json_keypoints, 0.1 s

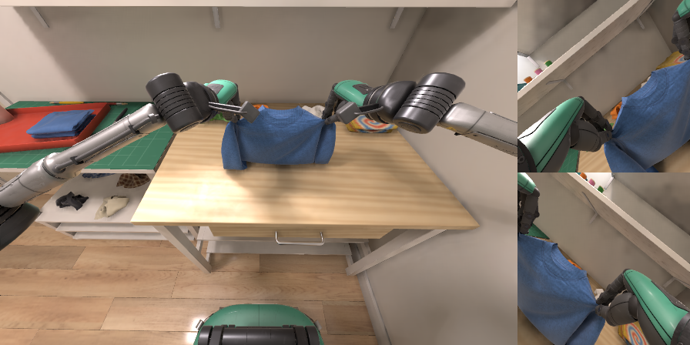R 577 -181 207, 45 11 -88, 86 21 47, 0, tips 15 37 125, 20 50 126, 5 50 126, -12 47 122, -28 49 109. L 580 64 206, 46 -10 -88, -86 20 -47, 0, tips 15 -40 124, 22 -51 126, 5 -50 125, -12 -47 122, -28 -49 109. Base. Head 0 38. Camera 168 0 453, 66 0 -75, 0 -100 0
{"right": {"points": [522.8, -193.4, 312.9, 568.8, -182.8, 202.1, 586.0, -178.5, 211.5], "thumb": [14.8, 36.9, 124.9], "index": [19.9, 50.2, 125.5], "middle": [5.5, 49.8, 125.7], "ring": [-12.2, 47.3, 121.9], "little": [-27.8, 48.8, 109.2]}, "left": {"points": [525.1, 75.9, 312.4, 571.2, 65.7, 201.6, 588.5, 61.7, 211.0], "thumb": [15.5, -40.2, 124.5], "index": [22.2, -51.2, 126.0], "middle": [4.5, -49.5, 125.2], "ring": [-12.2, -47.1, 121.8], "little": [-27.9, -48.6, 109.1]}, "base": [0.0, 0.0, 0.000], "head": [0.001, 0.662]}

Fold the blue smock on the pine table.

{"right": {"points": [508.8, -191.9, 295.6, 550.0, -183.1, 182.8, 567.5, -178.7, 191.3], "thumb": [19.1, 69.9, 109.1], "index": [19.4, 31.6, 117.7], "middle": [4.7, 41.0, 121.0], "ring": [-12.2, 48.0, 121.9], "little": [-27.6, 49.6, 109.1]}, "left": {"points": [510.7, 75.7, 296.1, 551.4, 65.9, 183.2, 569.0, 61.7, 191.7], "thumb": [19.1, -71.5, 108.9], "index": [18.5, -31.9, 117.2], "middle": [4.3, -42.0, 120.4], "ring": [-12.2, -47.8, 121.8], "little": [-27.6, -49.3, 109.1]}, "base": [0.0, -0.1, 0.000]}
